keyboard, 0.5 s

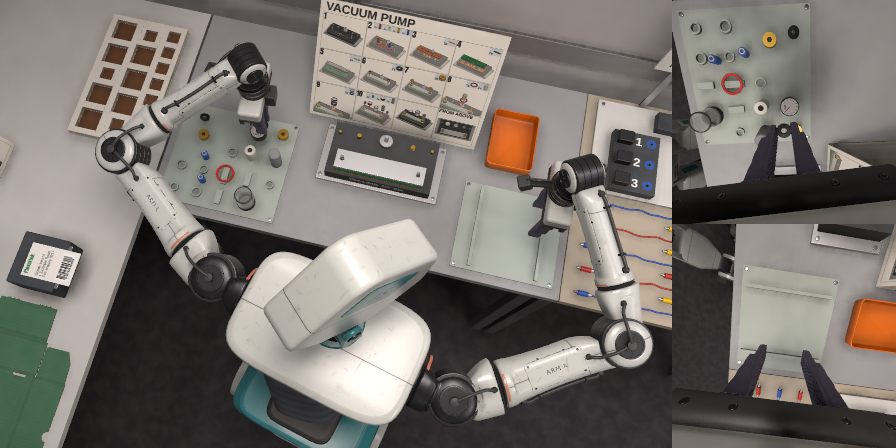R 430 1285 408, 0 100 0, 24 0 97, 56. L -177 1304 647, 0 100 0, 14 0 99, 22. Base. Camera 2267, 0 96 29, 100 1 0

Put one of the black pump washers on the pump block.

L> d102 r12 s38 x22
